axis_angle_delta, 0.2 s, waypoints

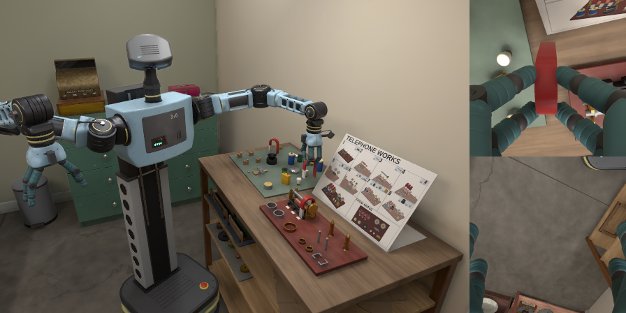R 250 -459 311, -1 1 -100, 0 100 1, 112, tips 19 -66 131, 19 66 131, -19 66 131, -19 -66 131. L 518 432 165, -1 0 -100, 80 -60 -1, 11, tips 19 12 130, 19 -15 130, -19 -14 130, -19 13 130. Base. Camera 1103 -671 735, -62 67 -41, 74 68 -1

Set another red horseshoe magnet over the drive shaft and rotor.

right position: 0.0 0.0 0.0; rotation: 0.97 -0.22 -0.06 0.1; thumb: 0.0 0.0 0.0; index: 0.0 0.0 0.0; middle: 0.0 0.0 0.0; ring: 0.0 0.0 0.0
left position: 2.3 -6.1 1.4; rotation: 0.00 0.01 1.00 4.0; gripper: 0.0; thumb: 0.0 -2.9 -1.8; index: 0.0 4.3 -3.4; middle: 0.0 4.2 -3.4; ring: 0.0 -4.2 -3.3
base: 0.0 0.0 0.0
